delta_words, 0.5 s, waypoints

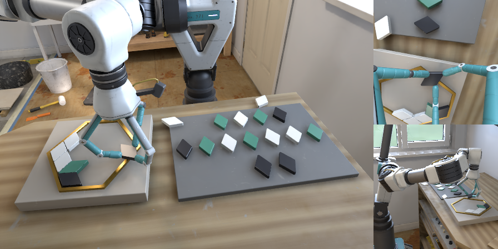R -140 423 395, 1 100 0, -27 0 -96, 36, tips 0 -23 165, 22 12 167, -22 12 166. Base. Camera 458, -3 63 77, 100 5 0

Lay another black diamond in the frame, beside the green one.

R left 109 up 3 away 13 ccw 17 close 15t500506497i489494495m511494495 B500500500
